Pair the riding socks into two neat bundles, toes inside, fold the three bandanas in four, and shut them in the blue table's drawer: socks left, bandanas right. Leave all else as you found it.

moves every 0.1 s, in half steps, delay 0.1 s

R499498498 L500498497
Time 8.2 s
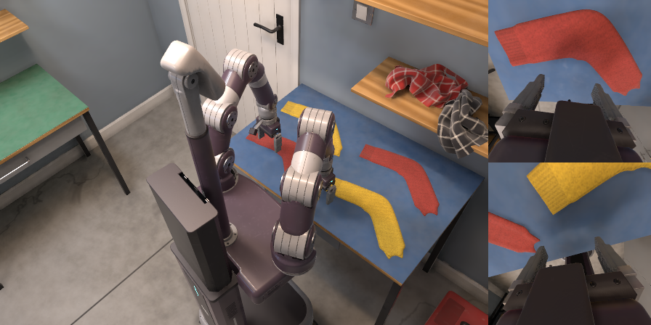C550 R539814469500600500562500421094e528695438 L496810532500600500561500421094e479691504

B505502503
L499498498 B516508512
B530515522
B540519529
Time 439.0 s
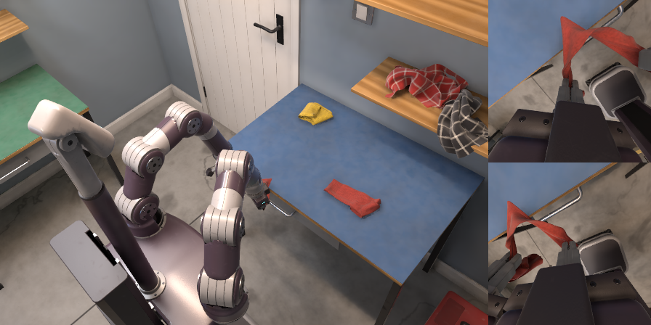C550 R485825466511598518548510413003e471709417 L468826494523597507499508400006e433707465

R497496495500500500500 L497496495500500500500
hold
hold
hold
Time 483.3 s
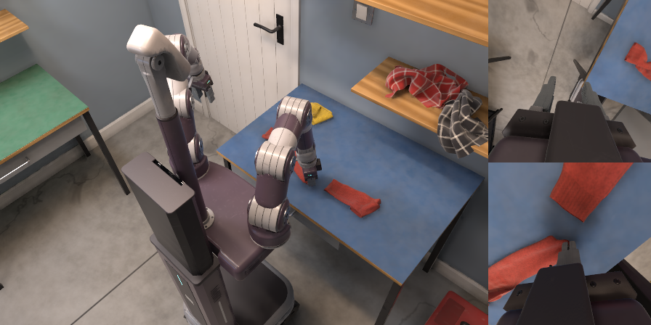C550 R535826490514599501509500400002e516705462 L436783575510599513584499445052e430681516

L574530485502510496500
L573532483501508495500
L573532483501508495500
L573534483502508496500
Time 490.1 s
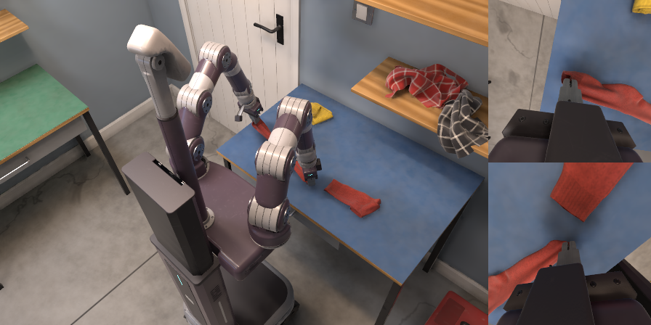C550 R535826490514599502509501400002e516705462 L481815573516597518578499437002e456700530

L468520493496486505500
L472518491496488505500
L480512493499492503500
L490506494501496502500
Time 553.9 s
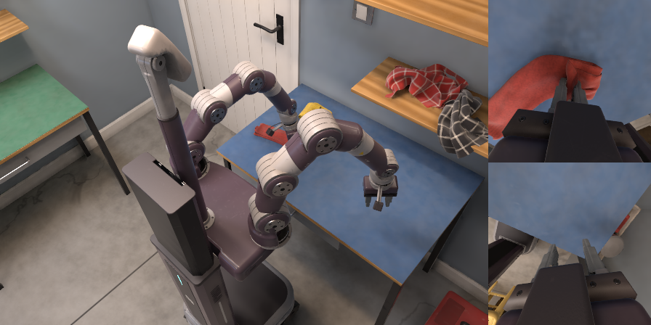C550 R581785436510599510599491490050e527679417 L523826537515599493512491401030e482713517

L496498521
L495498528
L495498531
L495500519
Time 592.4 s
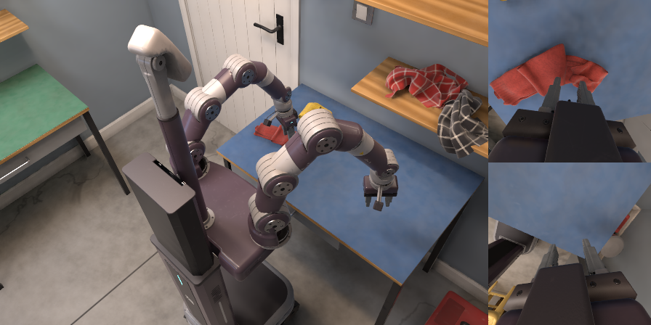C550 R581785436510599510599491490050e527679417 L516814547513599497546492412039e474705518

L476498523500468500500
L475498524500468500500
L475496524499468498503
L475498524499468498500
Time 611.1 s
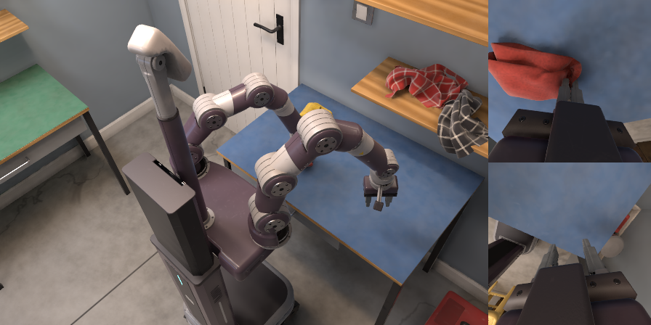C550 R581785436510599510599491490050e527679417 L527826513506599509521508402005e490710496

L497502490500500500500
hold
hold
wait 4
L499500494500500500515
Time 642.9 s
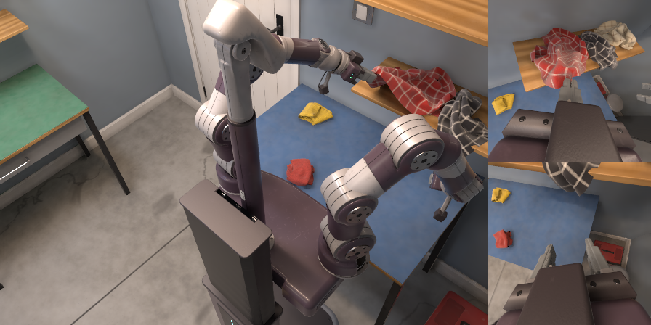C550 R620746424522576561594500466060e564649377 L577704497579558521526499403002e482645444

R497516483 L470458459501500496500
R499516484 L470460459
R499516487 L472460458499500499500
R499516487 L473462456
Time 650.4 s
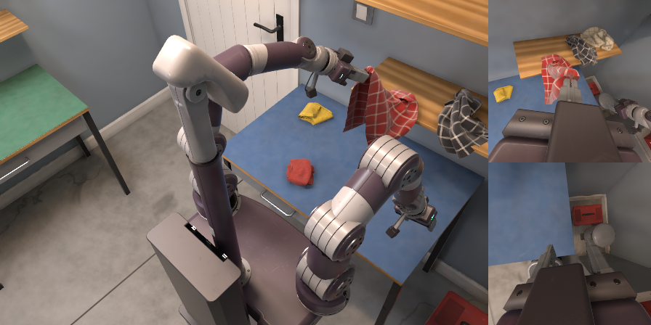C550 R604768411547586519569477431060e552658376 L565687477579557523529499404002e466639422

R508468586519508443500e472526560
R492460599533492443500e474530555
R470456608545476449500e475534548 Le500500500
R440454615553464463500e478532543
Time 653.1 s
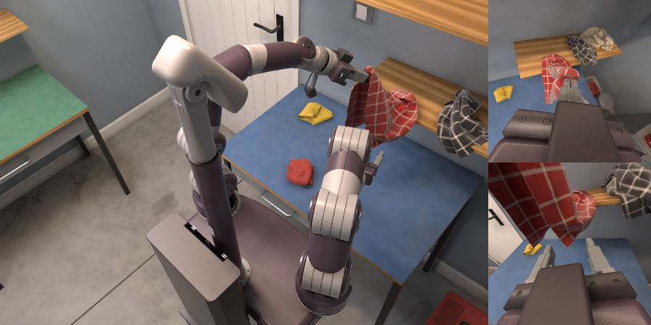C550 R576751466550517585586500450062e542675400 L565687477579557523529499404002e466639422

R519504532
R516504530
R512502523
R507502513
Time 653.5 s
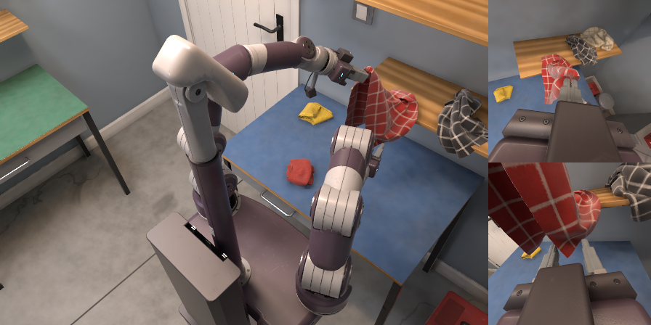C550 R580753473550517585586500450047e544678403 L565687477579557523529499404002e466639422

R504500504
hold
hold
hold
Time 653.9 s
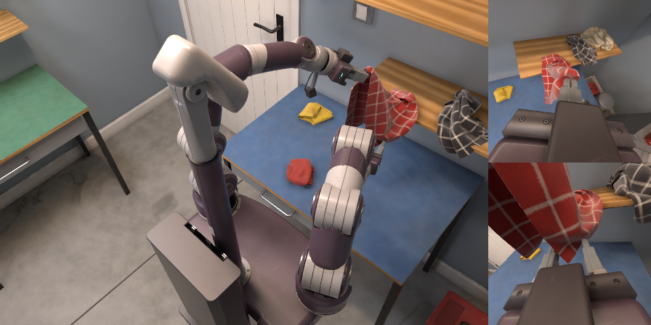C550 R581753475550517585586500450047e544678403 L565687477579557523529499404002e466639422

R499498499500500500488
hold
hold
hold
R497498497500500500490
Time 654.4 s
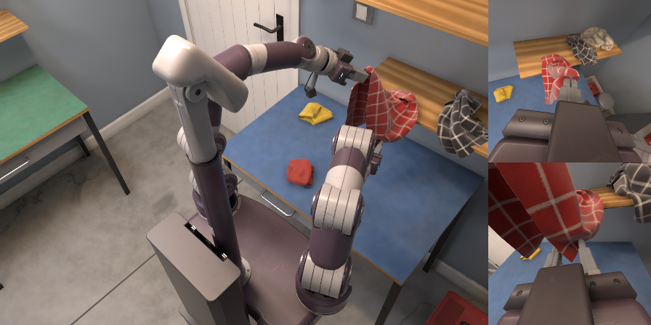C550 R581753475550517585586500450035e544678403 L565687477579557523529499404002e466639422

R497498497500500500490
hold
R500498497500500500497
hold
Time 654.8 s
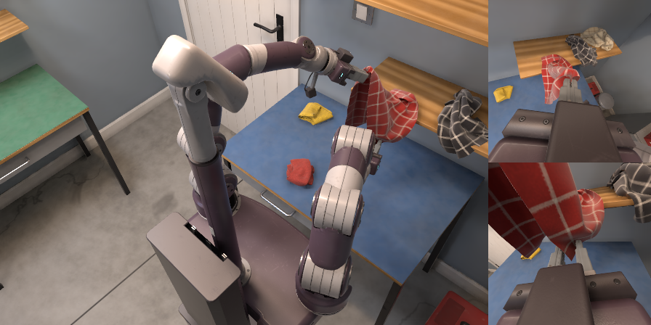C550 R581753475550517585586500450025e544678403 L565687477579557523529499404002e466639422

hold
hold
hold
R499498499500500500490
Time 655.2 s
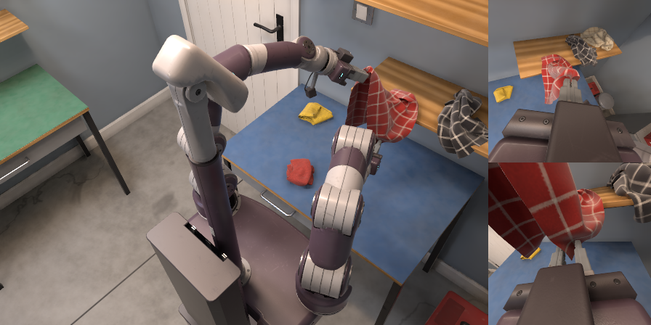C550 R581753474550517585586500450022e544678403 L565687477579557523529499404002e466639422

hold
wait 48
R499498499501500499494
R499498499501500499494
hold
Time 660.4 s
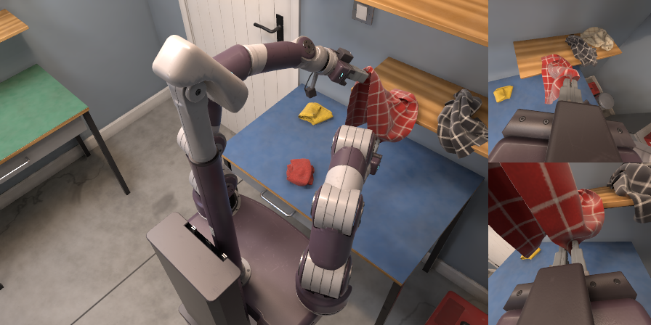C550 R581753475550517585586500450002e544678403 L565687477579557523529499404002e466639422

R500500497500500500495
hold
hold
hold
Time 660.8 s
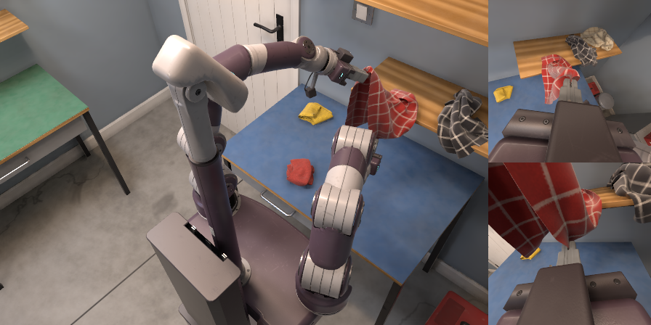C550 R581753475550517585586500450002e544678403 L565687477579557523529499404002e466639422

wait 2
R503496500494498497500 L499502496503500503500
R507496501489496494500 L496506493506502506500
R510498501483494492500 L494510492509502508500
R513496501479492490500 L493514490511504511500
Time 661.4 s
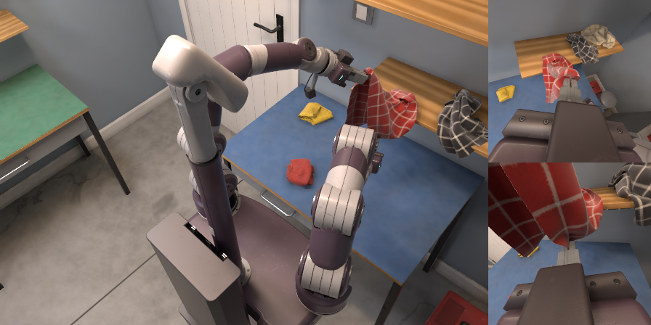C550 R582753475548521585588493452002e545676402 L564689476577559525528504404002e466639421

R516496498474490489500 L491516489511504511500
R517496497476490487500 L491516489511504511500
R517496494476490487500 L493516490510504513500
R515494493476490487500 L493516490511502514500
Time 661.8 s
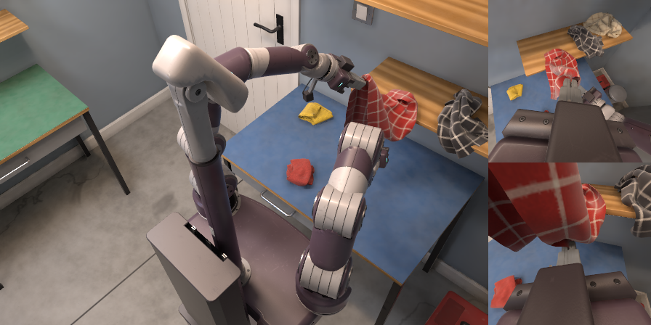C550 R586752475544532584589477462002e548672399 L563693475572564528524514404002e466639421

R517494489476492487500 L493516490513502513500
R518492487476492487500 L493516490511504511500
R521492484476492487500 L494516492511504511500
R521492481477492489500 L494518492511504511500
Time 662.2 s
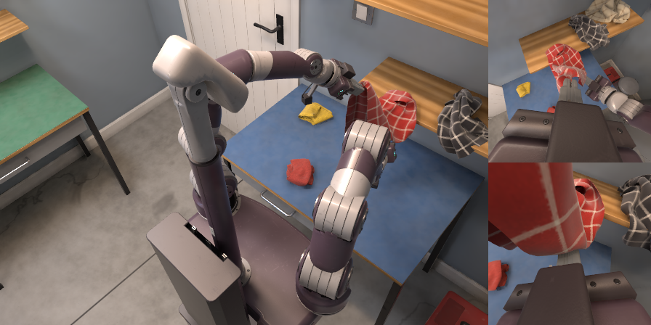C550 R590752473543542580589464471002e549668396 L562696473567567531521523405002e466639420

R522492477476494490500 L494518492510504513500
R524492476476494490500 L493516493509506511500
R522490474476496490500 L494516492506510511500
R524490473477496492500 L494518489503512511500
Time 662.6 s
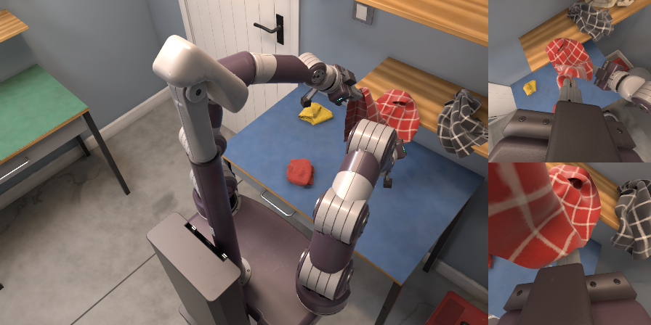C550 R596750468543553573586451485002e550663391 L561701472562571533513532406002e467639421

R522490472479496493500 L494518489503512511500
R522488469479494493500 L493520490503512511500
R520488466477494495500 L494520492503512511500
R518488464477494495500 L494518492502512513500
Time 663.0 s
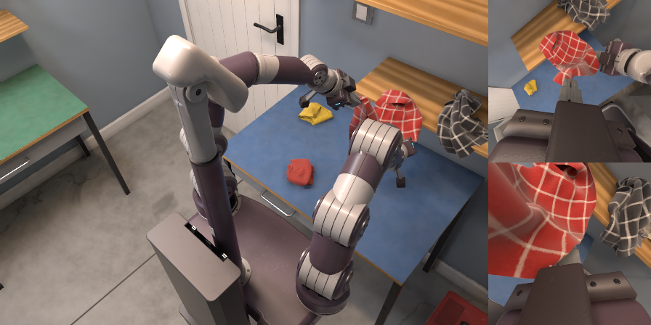C550 R601748461543563565584446497002e551659386 L560706470559576529502535406002e469640421

R517486466477494495500 L494518492502512513500
R515486465477492495500 L493520490503512511500
R512486462479492496500 L493520490503512511500
R512486462479492499500 L494518492501512510500
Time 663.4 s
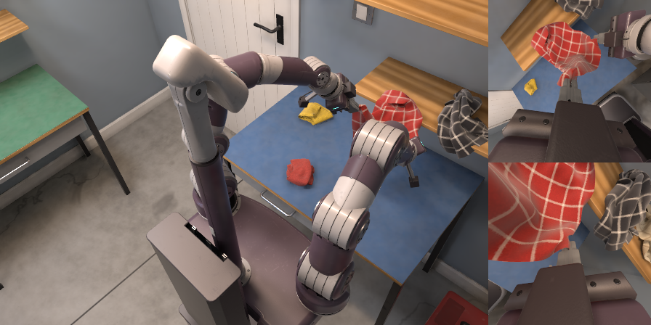C550 R604745454542571557581443511002e550655382 L559710468554581525490536407002e471640423

R511486463480492497500e506476491 L494516492501510510500e507500504
R508486469484494499500e508472497 L496516493503508508500e510500504
R510488470484496499500e506486500 L496514493501508507500e510498504
R507490470484496499500 L494512494501508507500
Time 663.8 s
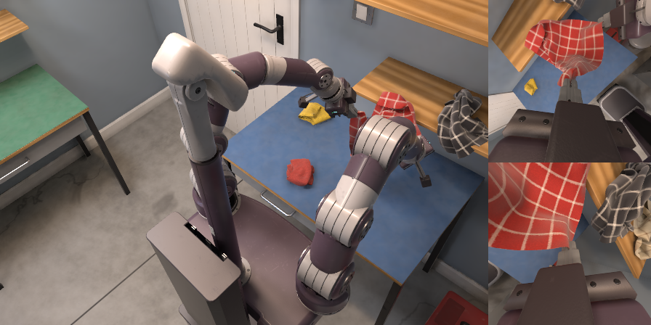C550 R607743447541577549580444522002e551650380 L558714467550584522481536409002e473640423

R500492475489492500500 L496510496501508507500
R498490476490492501500 L497510494501508507500
R503488472487492502500 L496512493501508507500
R503484463483490503500 L494516494501510510500
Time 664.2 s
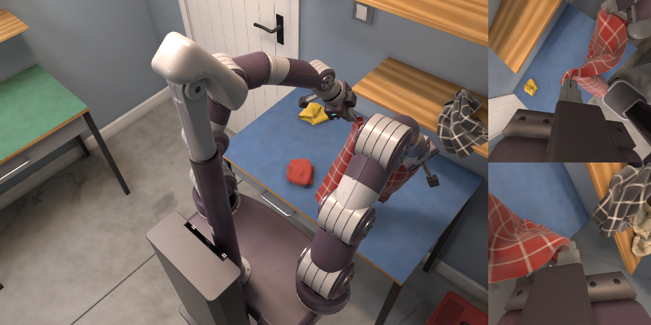C550 R607741441539582543578446531002e551648377 L558717466546586520474535410002e475640424

R501480456482488502500 L493520493501512510500
R498480453482488502500 L494522492503512511500
R495480453480488503500 L494522492503512511500
R497480452480488503500 L494520494503512511500
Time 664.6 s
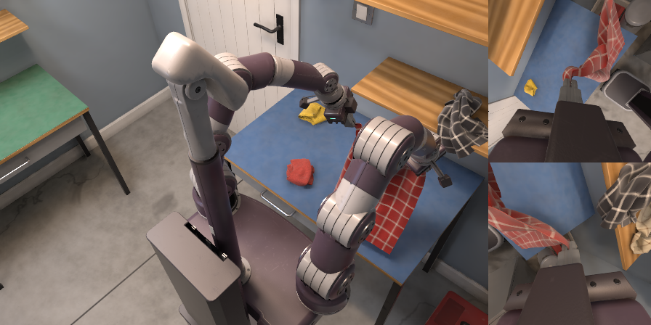C550 R607737432534587535576453545002e549645372 L557722465541590518463534414002e478641426

R495478453482488504500 L494522494503512511500
R493478453482488504500 L494522494501512510500
R490478453482488504500 L494520494501512510500
R488478452483488506500 L493518496501510510500
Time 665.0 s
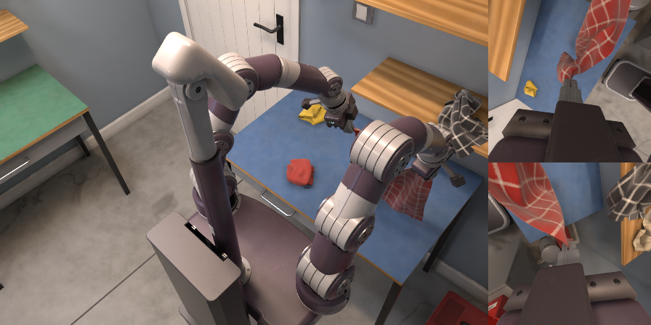C550 R606733422528592526572462558002e546643368 L556727464535592516452532418002e481643427

R488478460486488506500 L494516494500508508500
R490484470489492506500 L496510496500506506500
R494492483 L497506497
R497496494497498500500 L497502500501502501500
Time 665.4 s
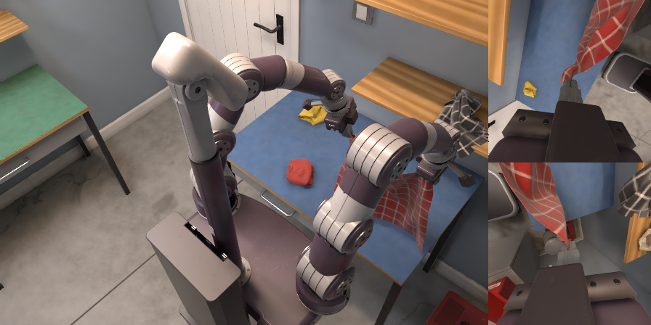C550 R605730415523595521570469565002e544641365 L556729463531594515448530420002e483643428

L497498500
hold
hold
hold
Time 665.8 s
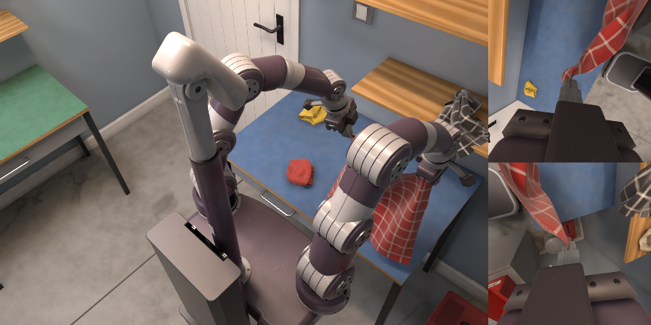C550 R605730415523595520569469565002e544641365 L556729463531594515447530421002e483643428

hold
R497498500 L497498497
hold
hold
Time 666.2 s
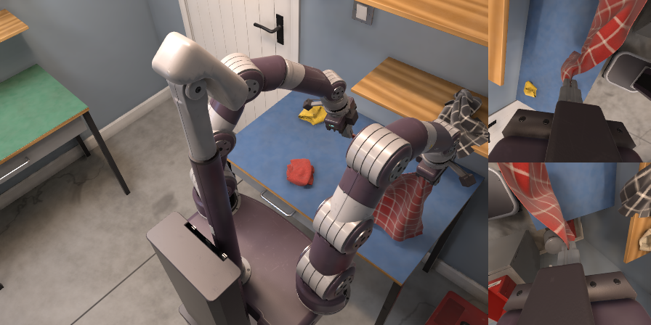C550 R605730415523595520569469565002e544641365 L556729463531594515447530421002e483643427

hold
hold
hold
hold
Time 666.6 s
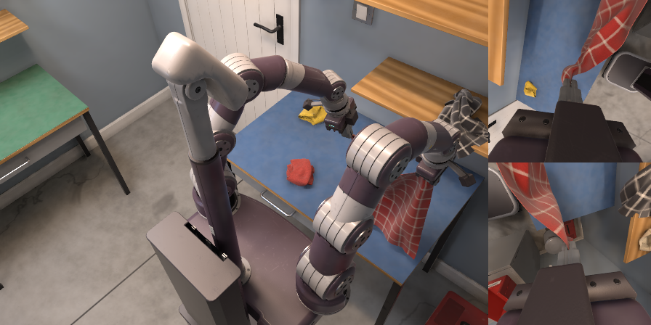C550 R605730415523595520569469565002e544641365 L556729463531594515447530421002e483643427

hold
hold
hold
hold
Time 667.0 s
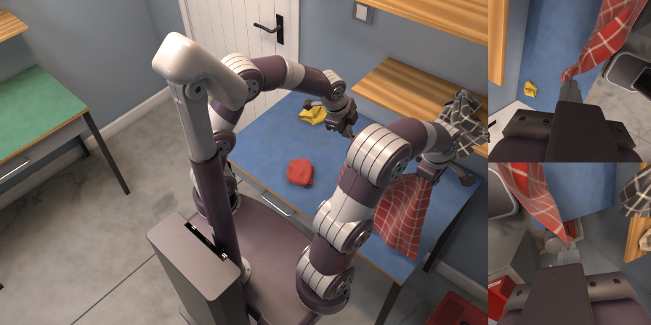C550 R605730415523595520569469565002e544641365 L556729463531594515447530421002e483643427

hold
hold
hold
hold
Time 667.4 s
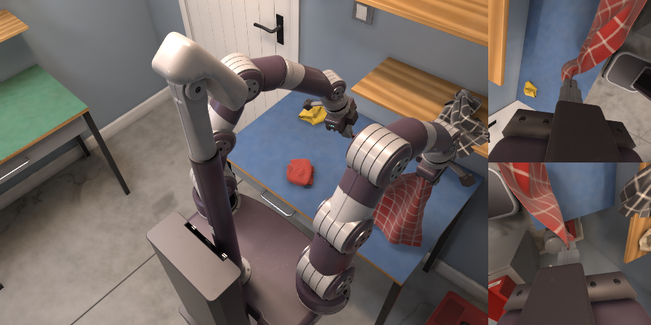C550 R605730415523595520569469565002e544641365 L556729463531594515447530421002e483643427

hold
hold
hold
hold
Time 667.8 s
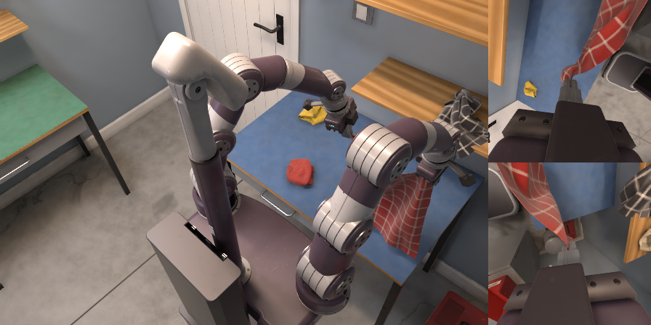C550 R605730415523595520569469565002e544641365 L556729463531594515447530421002e483643427

hold
hold
hold
hold
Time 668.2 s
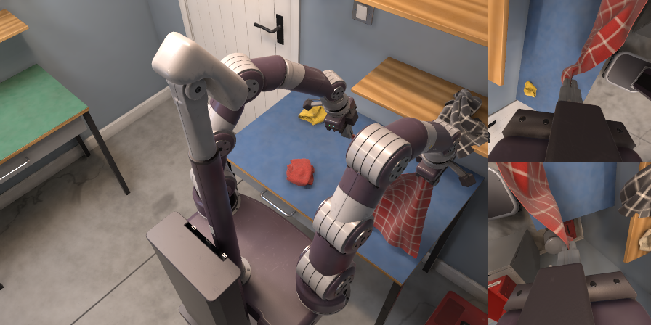C550 R605730415523595520569469565002e544641365 L556729463531594515447530421002e483643427

hold
hold
hold
hold
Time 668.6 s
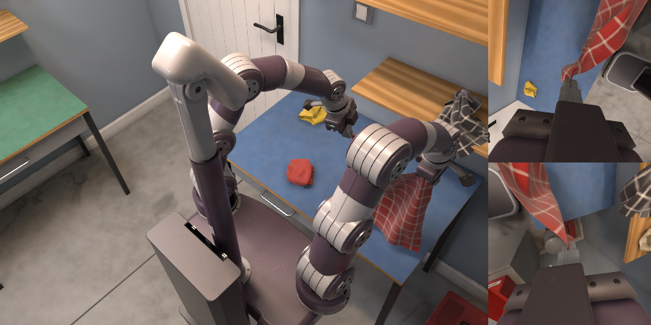C550 R605730415523595520569469565002e544641365 L556729463531594515447530421002e483643427

hold
hold
hold
hold
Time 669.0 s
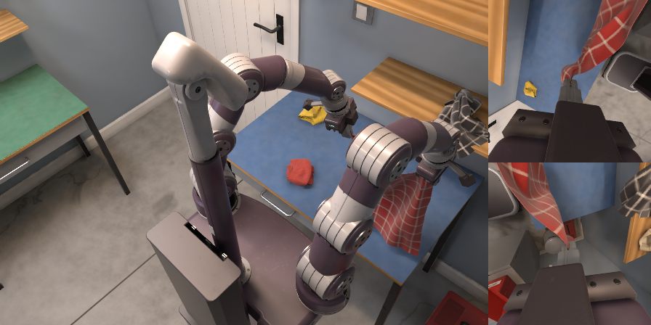C550 R605730415523595520569469565002e544641365 L556729463531594515447530421002e483643427

hold
hold
hold
hold
